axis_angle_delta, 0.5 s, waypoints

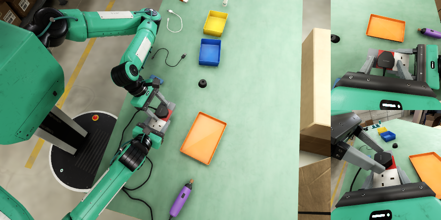R 517 179 91, 3 91 -40, 100 -3 0, 60. L 507 205 128, 56 -3 -83, -4 -100 0, 66. Camera 720 -88 905, -23 35 -91, 90 43 -6

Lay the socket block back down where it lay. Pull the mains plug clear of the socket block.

right position: 0.0 0.0 0.1; rotation: 0.97 0.25 -0.02 0.4; gripper: 5.0
left position: 0.0 0.1 -1.0; rotation: -0.15 0.68 -0.72 0.7; gripper: 3.3
